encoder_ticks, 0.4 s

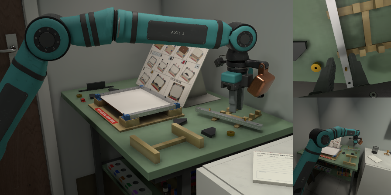R joints 27 30 68 0 82 53, 858 -400 865, -1 0 -100, 98 18 -1, 25. Base. Camera 58 -1116 1258, 52 80 -32, 83 -56 -5
2352,2394,2820,2049,2979,2650,25,0,0,2048

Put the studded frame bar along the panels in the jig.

2352,2397,2821,2048,2973,2662,25,0,0,2048
